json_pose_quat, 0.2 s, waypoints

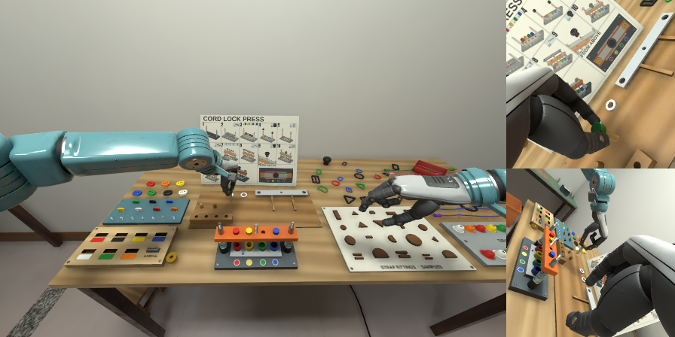R 441 -270 201, 14 35 -93, 37 85 38, 26, tips 15 19 124, 15 75 125, 6 44 74. L 598 73 131, -1 0 -100, -95 33 1, 4, tips 15 -33 125, 16 -60 126, 7 -45 63. Base. Head 0 35. Camera 199 0 497, 81 0 -58, 0 -100 0
{"right": {"position": [0.441, -0.270, 0.201], "rotation": [0.036, 0.199, 0.961, 0.189], "gripper": 0.026, "thumb": [0.015, 0.019, 0.124], "index": [0.015, 0.075, 0.125], "middle": [0.006, 0.044, 0.074]}, "left": {"position": [0.598, 0.073, 0.131], "rotation": [0.003, 0.580, -0.814, -0.003], "gripper": 0.004, "thumb": [0.015, -0.033, 0.125], "index": [0.016, -0.060, 0.126], "middle": [0.007, -0.045, 0.063]}, "base": [0.000, 0.000, 0.000], "head": [-0.001, 0.619]}

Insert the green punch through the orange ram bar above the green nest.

{"right": {"position": [0.441, -0.270, 0.202], "rotation": [0.037, 0.202, 0.960, 0.189], "thumb": [0.015, 0.018, 0.124]}, "left": {"position": [0.545, 0.006, 0.155], "rotation": [0.002, 0.580, -0.814, -0.001], "gripper": 0.000, "thumb": [0.016, -0.042, 0.121], "index": [0.018, -0.050, 0.122]}, "head": [-0.002, 0.622]}
